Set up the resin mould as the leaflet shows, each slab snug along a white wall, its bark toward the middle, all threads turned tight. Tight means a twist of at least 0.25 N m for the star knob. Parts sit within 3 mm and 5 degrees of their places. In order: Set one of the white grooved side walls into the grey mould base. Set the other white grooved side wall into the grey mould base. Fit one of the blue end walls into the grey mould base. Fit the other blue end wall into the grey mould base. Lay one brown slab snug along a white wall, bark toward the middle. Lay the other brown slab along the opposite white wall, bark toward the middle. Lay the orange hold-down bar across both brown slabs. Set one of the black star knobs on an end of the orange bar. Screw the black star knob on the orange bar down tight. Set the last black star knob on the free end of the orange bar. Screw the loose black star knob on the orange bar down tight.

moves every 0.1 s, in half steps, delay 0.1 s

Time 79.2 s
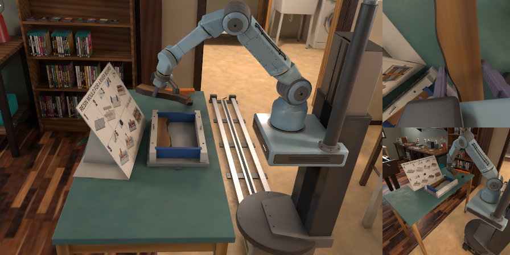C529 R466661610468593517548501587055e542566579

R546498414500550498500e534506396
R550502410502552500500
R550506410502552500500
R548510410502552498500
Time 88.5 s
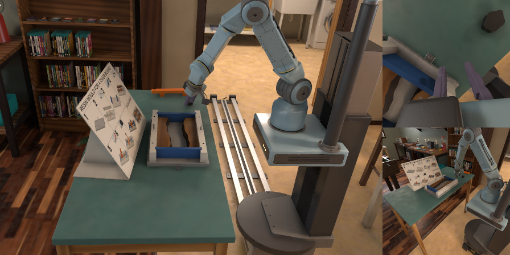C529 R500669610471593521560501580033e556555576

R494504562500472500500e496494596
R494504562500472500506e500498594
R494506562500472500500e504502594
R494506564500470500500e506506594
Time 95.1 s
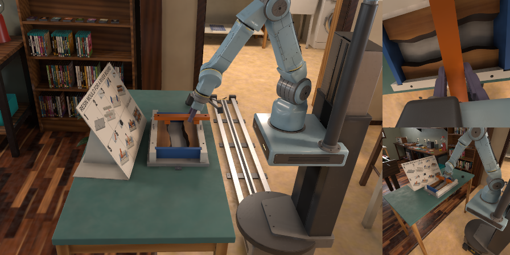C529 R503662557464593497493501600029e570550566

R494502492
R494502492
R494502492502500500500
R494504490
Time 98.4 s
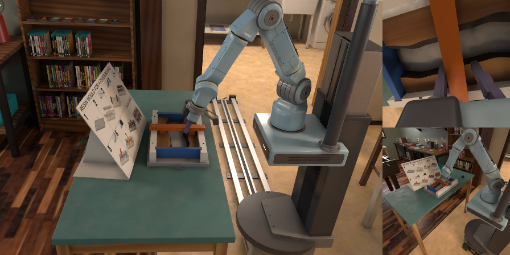C529 R499671551463593498494500600044e563556559

R518454498
R518458510500502498506
R512472526500502496500
R504490546500502494500
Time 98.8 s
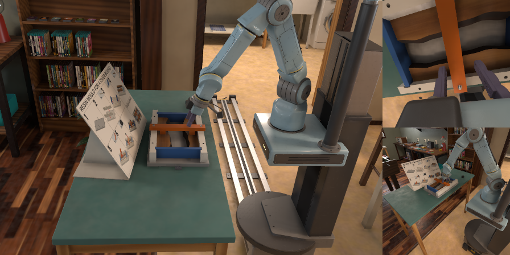C529 R503663551463593498494500600050e571551560

R500502572500504490500
R500508594500506486500
R498512610500506486500
R498514618500506484504
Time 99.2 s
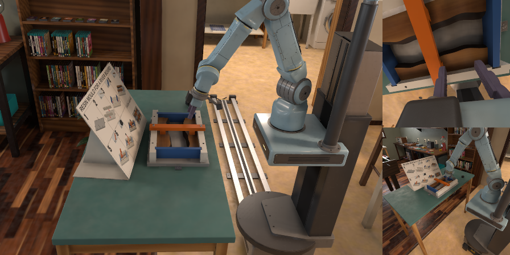C529 R503662566470595499497500600050e569549570

R498518618500506484500
R498522616500506484506
R498524618500506484500
R498526616500506484503
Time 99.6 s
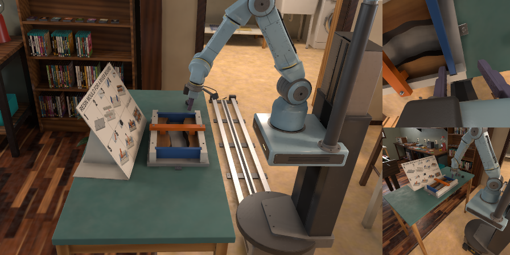C529 R503666592482598500502500600056e561551585

R498530618500506484500e458528556
R498530612500506486500e458532552
R498528600500506488500
R498524584500504488503
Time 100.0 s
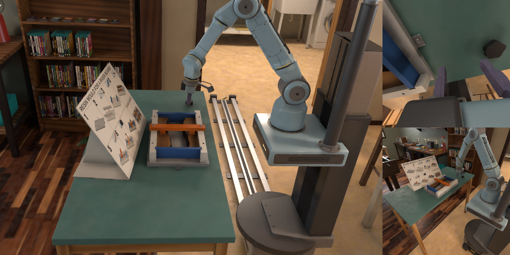C529 R503672617493600501506500600059e552556598

R500516560500502492500
R500510538500502496500
R500504518
hold
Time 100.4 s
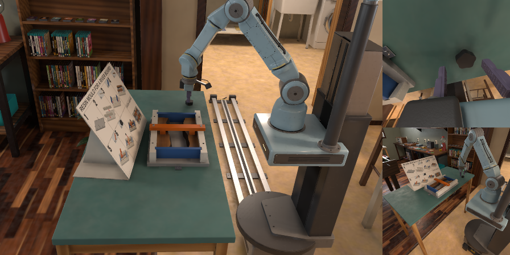C529 R503676631500600500508500600062e547561606

hold
hold
hold
R502512506500500500494
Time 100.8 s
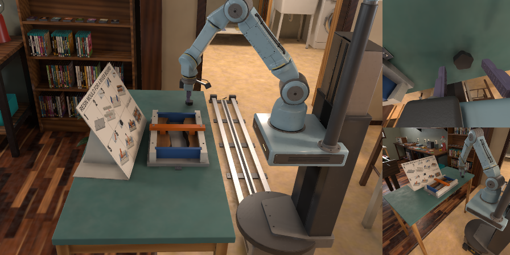C529 R502676631500600500509500600062e547561606

R502524514498502500489
R500532514
R500532506500500500488
R500520504
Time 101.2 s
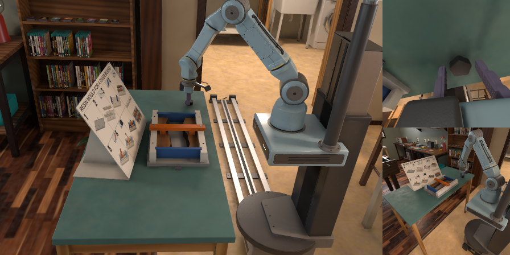C529 R503681634500600500510500600049e544564609

R502508506500500500481
R502500506
R500500504
hold
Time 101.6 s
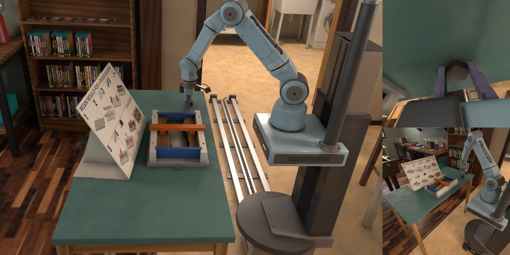C529 R503683635500600500509500600038e543566610

hold
hold
R500480500
R500458498
R496442486500496500500
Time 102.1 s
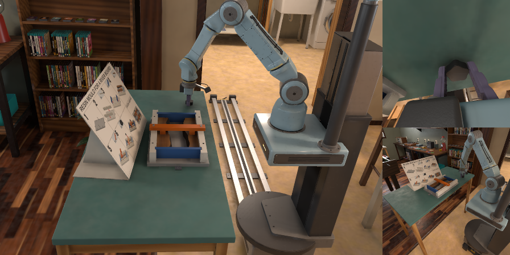C529 R503683635500600500509500600037e544565610

R490436472500490498500
R482444452500482498500
R476460434500476500500
R468474414500470500500
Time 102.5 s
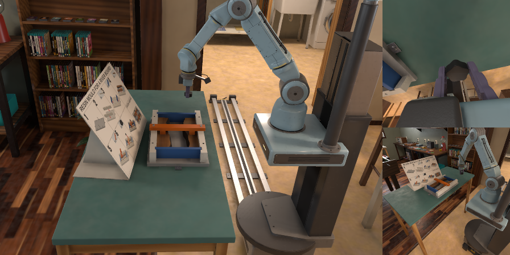C529 R501670631500600500505500600037e550558604

R462482396500464500500
R460486390500462500500
R460486388500460500500
R458484388500460500500
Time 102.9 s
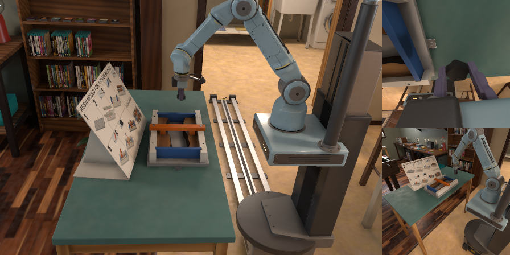C529 R493664608501600500477500597037e550557595

R458484388500462500500
R460486388498462500500
R460486390498462500500
R458484390500462502500
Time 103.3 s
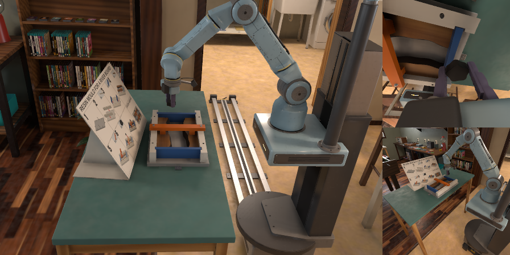C529 R484661583501600500450500586037e548560585

R460486390500462502500e482526450
R464486396500464500500
R468488412500470500500
R476492436498476500500
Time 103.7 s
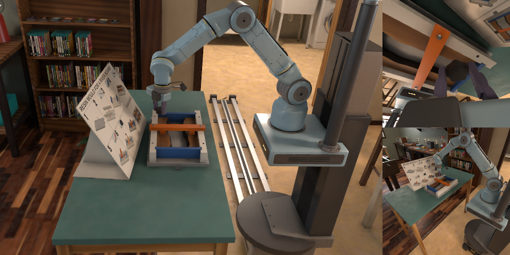C529 R476658560500600501427500569037e544565575

R484494456498484500500
R492498480
R498498492
R500500500
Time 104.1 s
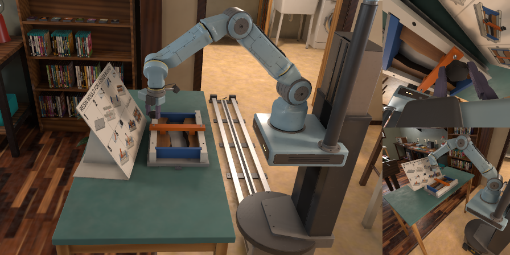C529 R472656549500600500419500559037e541569571

hold
hold
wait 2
R500514502
R500528504
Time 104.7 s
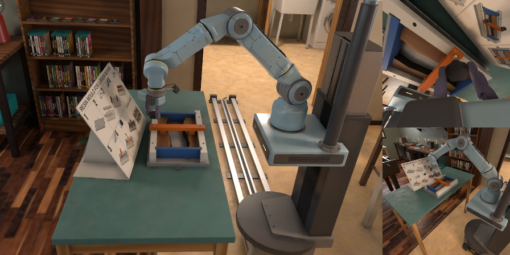C529 R472656549500600500419500559037e541569571

R498534504
R498528502
R500522502
R500518500500502502500
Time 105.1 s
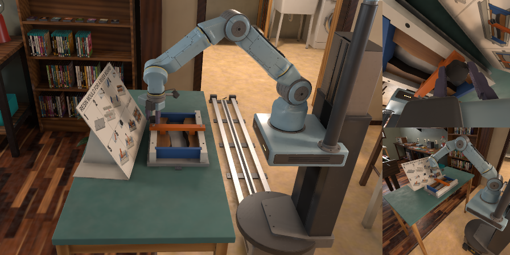C529 R472662550500600500419500559037e539571571

R498510500500512502500
R496506498500528500500
R494506496500552500500
R492506494500572500500
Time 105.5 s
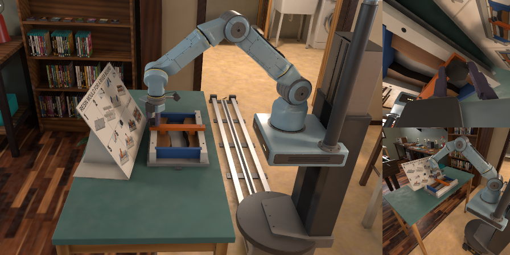C529 R471664550500600500426499567037e539572570

R488508494500586498500
R488508494500596498500
R488508496502598498500
R488508498500598498500
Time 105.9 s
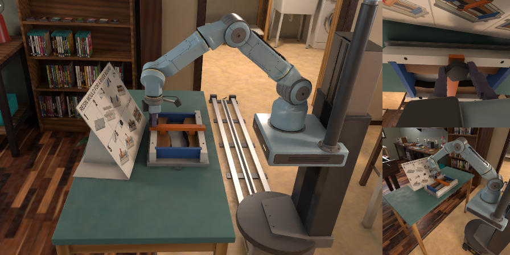C529 R469664549499600500477500597037e539574564

R490508500500592498500
R492508500500582498500
R494506498500562498500
R498502496500542498500
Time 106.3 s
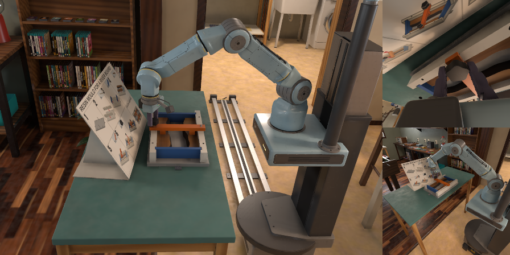C529 R466664549499600500542500591037e539578558

R500498494500522498500
R502496494
R502494492
hold
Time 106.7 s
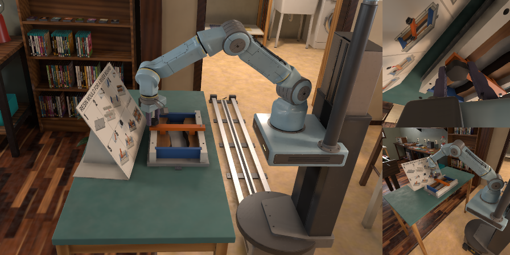C529 R465664550500600500558500581037e539578557

hold
R500500500500500500500
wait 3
R500500498500500500513
hold
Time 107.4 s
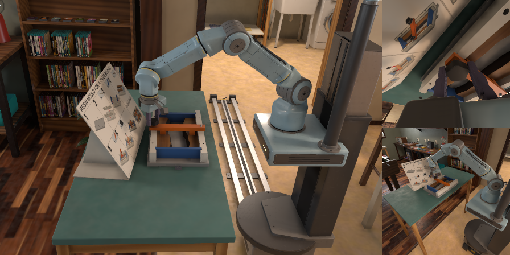C529 R465664550500600500558500581037e539578557

hold
hold
R500494498
R498476494
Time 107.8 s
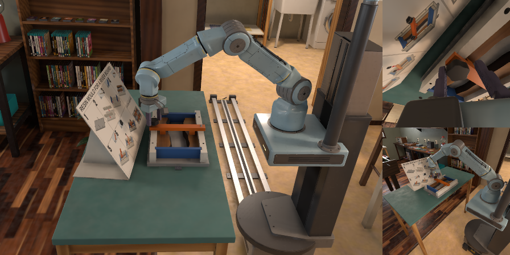C529 R465664550500600500558500581050e539578557

R498466492500498500500
R500476496502492502500
R500488500504482506500
R502494502506470510500
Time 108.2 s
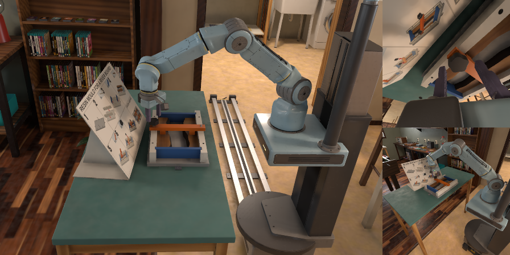C529 R465659549498600501555500584050e540577557

R504496504506458514500
R506496504506450518500
R506496506506446520500
R506496504504444520500
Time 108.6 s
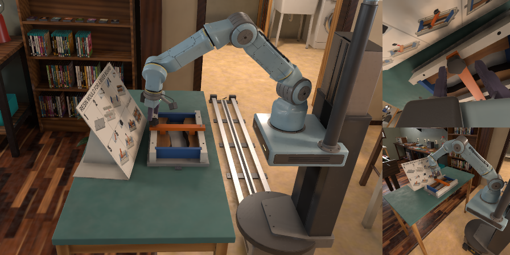C529 R466658549486599503525500597050e544572558

R506496504502448520500
R506496502500456516500
R504498500498466512500
R502504500498478508500
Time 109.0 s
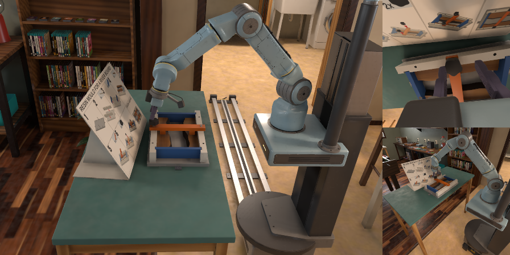C529 R467657550473596497488500599050e548565564

R502512502498488506500
R500522500
R496524502500500500500
R486514504
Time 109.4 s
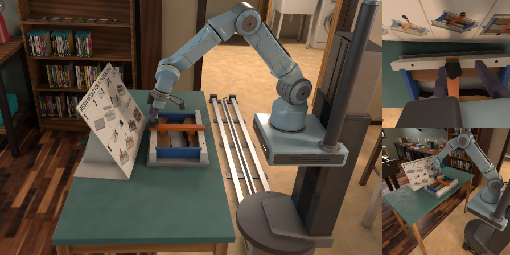C529 R467660550470595494480500598050e548564567

R478514512
R478516522
R488516530
R502516534
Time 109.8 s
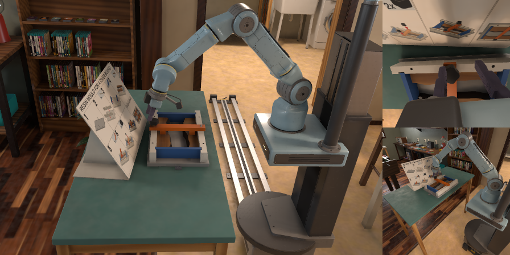C529 R464660552470595493480501598050e546566568

R514516528
R524516520
R528516508
R528516496
